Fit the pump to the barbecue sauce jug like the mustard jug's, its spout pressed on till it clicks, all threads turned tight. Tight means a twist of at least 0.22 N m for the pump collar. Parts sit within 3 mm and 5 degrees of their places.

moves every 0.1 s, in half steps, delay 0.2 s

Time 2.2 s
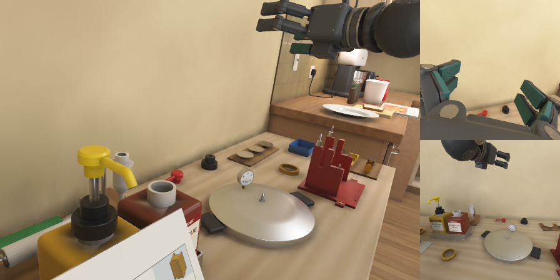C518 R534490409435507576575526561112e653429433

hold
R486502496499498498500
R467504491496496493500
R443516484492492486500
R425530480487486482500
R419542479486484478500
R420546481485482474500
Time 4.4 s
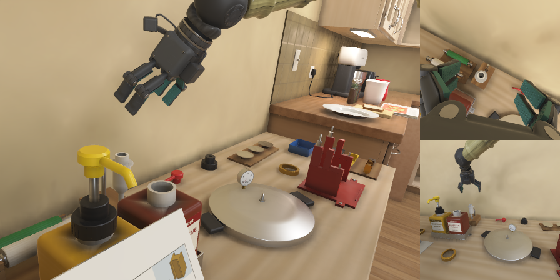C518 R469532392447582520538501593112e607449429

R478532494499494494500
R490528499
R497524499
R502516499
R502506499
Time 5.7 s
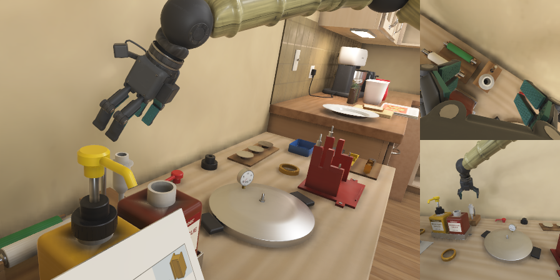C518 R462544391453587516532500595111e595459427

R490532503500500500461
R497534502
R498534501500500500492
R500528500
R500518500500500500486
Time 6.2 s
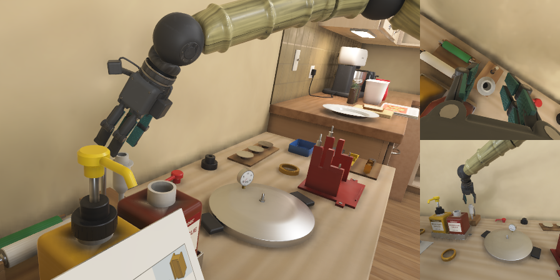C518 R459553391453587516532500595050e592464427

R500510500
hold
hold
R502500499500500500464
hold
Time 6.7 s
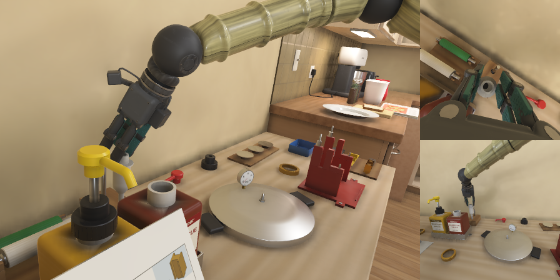C518 R459555391453587516531500595036e591465427

hold
hold
R499496498
R499482498
R500466500
R500452500
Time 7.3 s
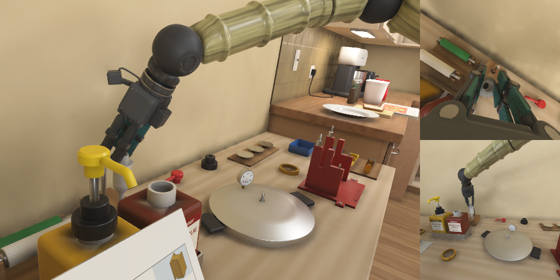C518 R459554391453587516531500595025e591464427

R500448500
R500456500
R502472499
R499488498
R499496498
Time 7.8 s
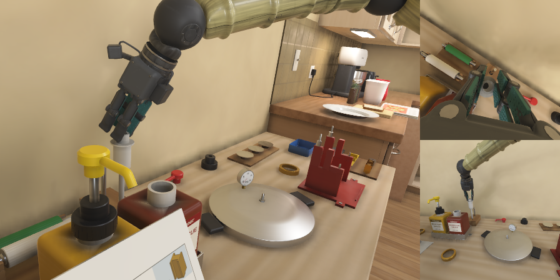C518 R459543391453587516532500595025e594460426

hold
hold
R501482486500498500500
R504462470
R505440456500496500500
R504424445500494500500
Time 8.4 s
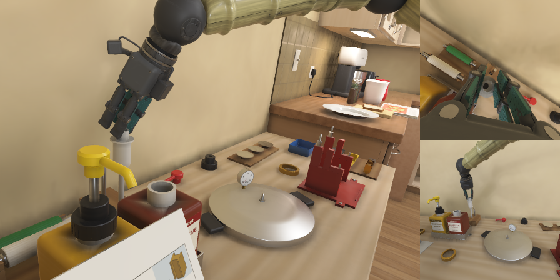C518 R459541390453587515531500595025e594459426

R504420442500492500500
R506418441500492500500
R506420441500492500500
R504422442500492500500
R503432448500494500500
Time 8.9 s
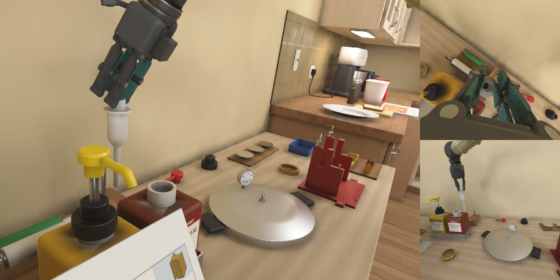C518 R461521376452587513526500597025e596450420

R504442454500494500500
R503454460
R502468467
R501492477500498500500
R502514487
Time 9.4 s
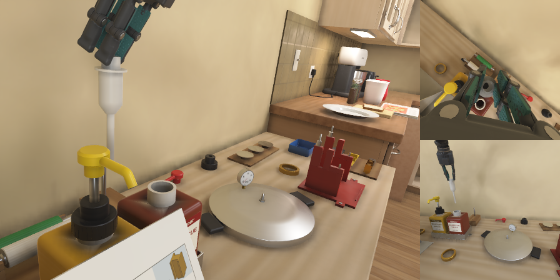C518 R462503362451587510520500598025e596442412

R500522496
R499520498498500501500
hold
R502502499
hold
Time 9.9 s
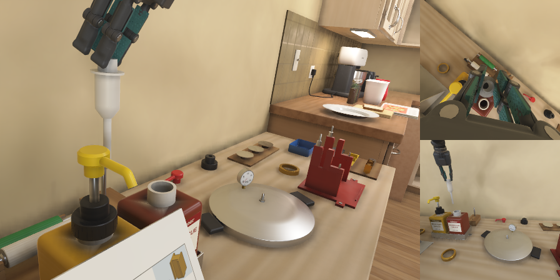C518 R462506359451587509519500598025e595443412

hold
R500500500
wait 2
R525498504
R552498507
R572496510
R577498510
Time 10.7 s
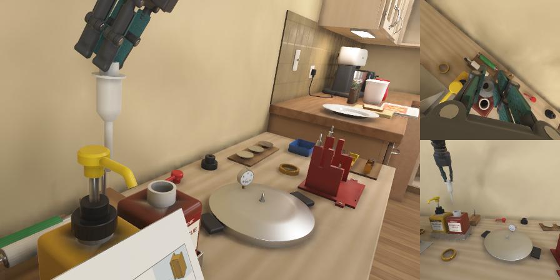C518 R464507359451587509519500598025e596442414

R563504506
R547510506
R530522504
R517538502
R507562501
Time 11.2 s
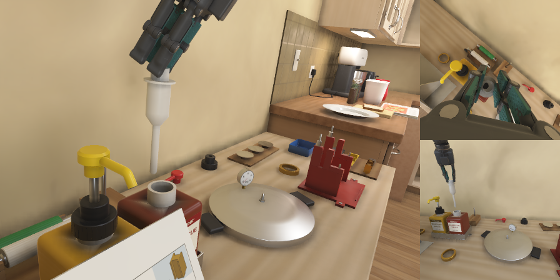C518 R481507362450586509519500598025e610438421

R500578500
R500582500
R499574498
R500566500
R499558498
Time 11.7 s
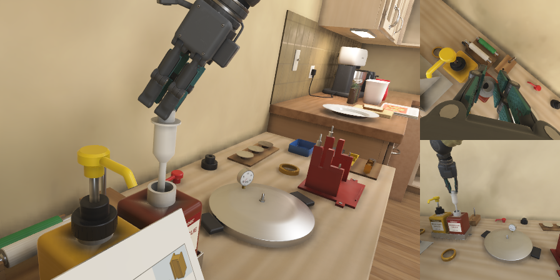C518 R484526362451587509519500598025e606444424

R500556500
R502554499
R502554499
R500552500
R500540500
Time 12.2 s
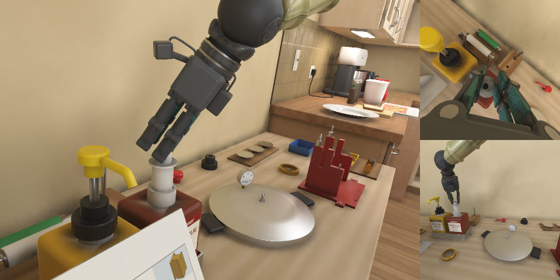C518 R484543362451587509519500598025e601449424

R500526500
R500512500
R500504500500500500524
hold
hold
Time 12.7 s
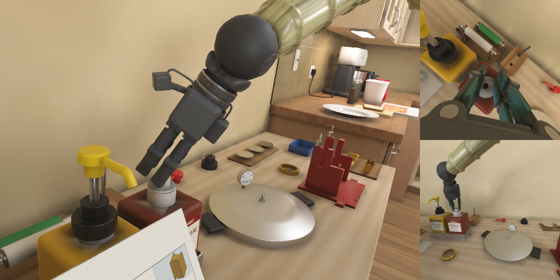C518 R484550362451587509519501598026e599451424

hold
hold
hold
R500478500
R500458500
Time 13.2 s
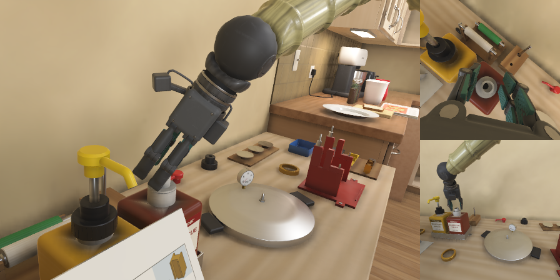C518 R484551362451587509519501598049e599451424

R494456506
R486466515
R471476530502502499500
R459486546
R445498561501504502500
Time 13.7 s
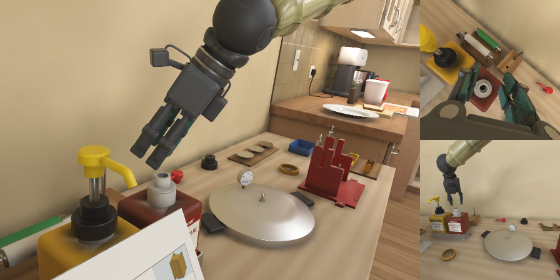C518 R480541366451587510520500598049e601449424

R434512574
R430524579501504502500
R430532579501506502500
R433536572
R437540568501504502500
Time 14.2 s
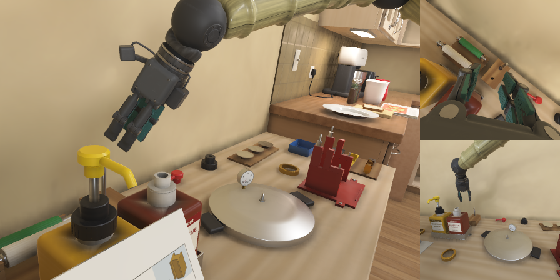C518 R463545385451587512523500597049e595459427

R448540559
R459536546501502502500
R473532529
R486532515501502502500
R494528506
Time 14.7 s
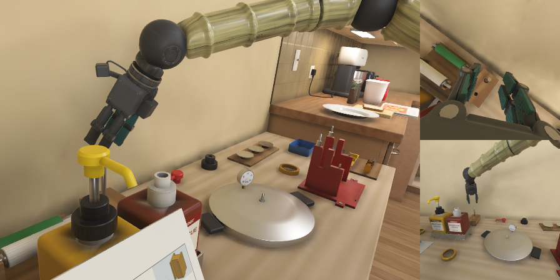C518 R450555400452586513526500597049e588471428

R499524498
R501514497
hold
R500500500
hold
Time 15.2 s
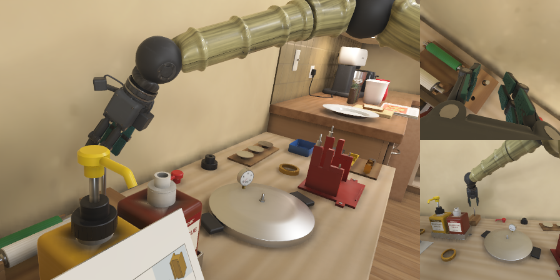C518 R449560401451586514526499597049e587473428

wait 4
R500522500500500500495
R500548500500500500489
R500560500
R500556500
R502542499
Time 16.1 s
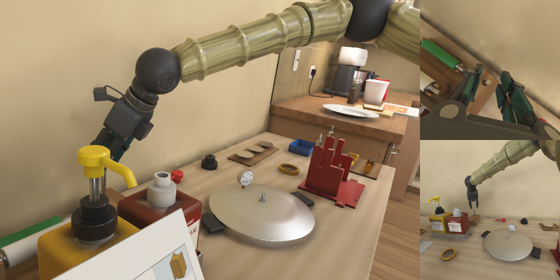C518 R449569401451586514526499597038e585477428

R502526499500500500483
R502514499
R500506500
hold
R500500500500500500479
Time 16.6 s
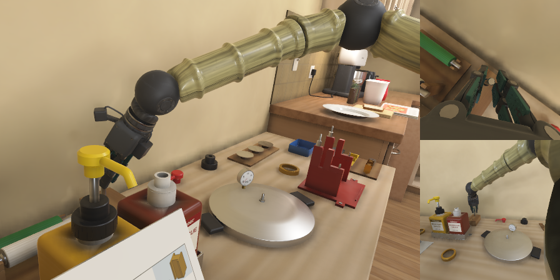C518 R449576401451586514526499597021e583480428

hold
hold
hold
R499496498
R499482498
R502466499
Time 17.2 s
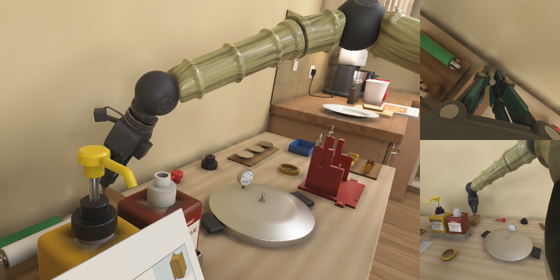C518 R449576401451586514526500597010e583481428

R502452499
R502448499
R500458500
R500472500
hold
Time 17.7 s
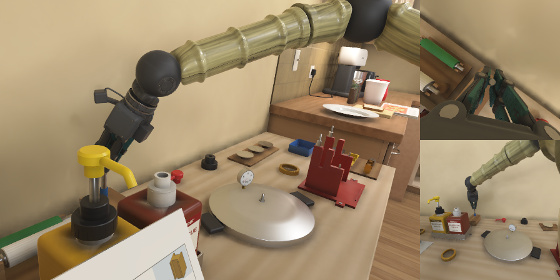C518 R449565401451586514526499597010e586475428

R499496498
hold
R500498500
hold
hold
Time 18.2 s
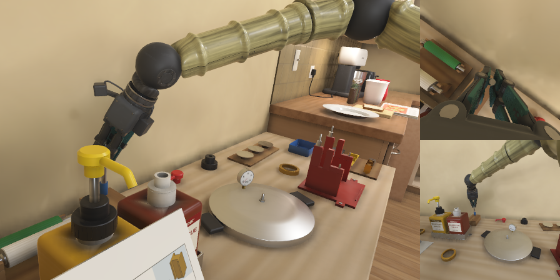C518 R449563401451586514526499597010e586474428

R515484489500498500500
R533466477500496500500
R550444470500494500500
R558432465500490500500
R562428463500488500500
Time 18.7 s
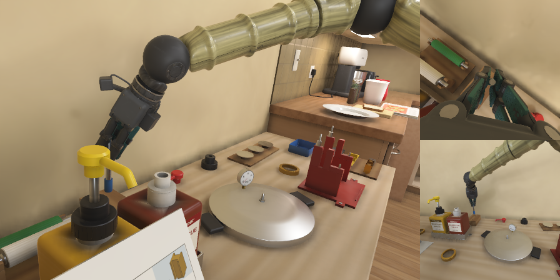C518 R456556396450586513524499597010e592468429

R563428460499488498500
R563424460499488498500
R563426460499488498500
R563428460499488498500
R563428460499488498500
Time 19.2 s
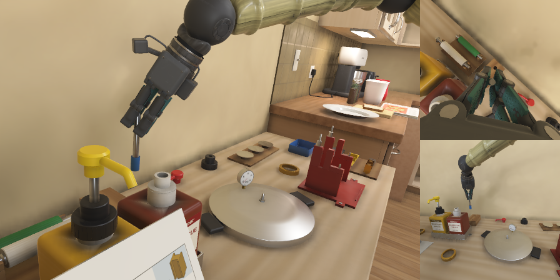C518 R473536386449586507512499599010e607455433

R559436462499488498500
R554446465499492498500
R544458473500494500500
R534472479
R523494485499496498500
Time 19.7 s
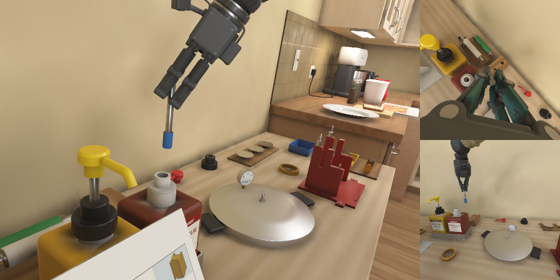C518 R487521377449586503504500600010e618448435

R513512490
R504522495
R501520497
R502512499
hold
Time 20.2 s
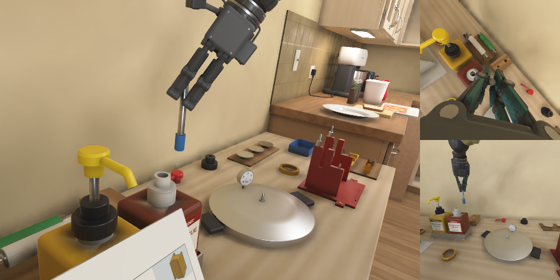C518 R491522374449586501502500600010e621447436

R500500500
hold
hold
hold
hold
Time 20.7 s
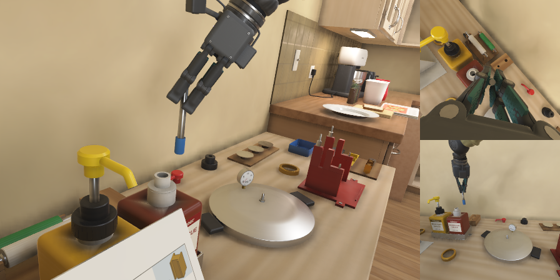C518 R492523374449586501502500600010e621447436

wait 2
R492502482
R484502463
R480504452
R480504452
R484510463
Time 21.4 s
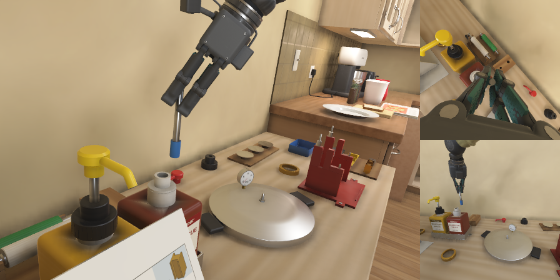C518 R489523368449586501502500600010e616445432

R491516475
R495520487
R498520497
R500520500
R500518500e494510506
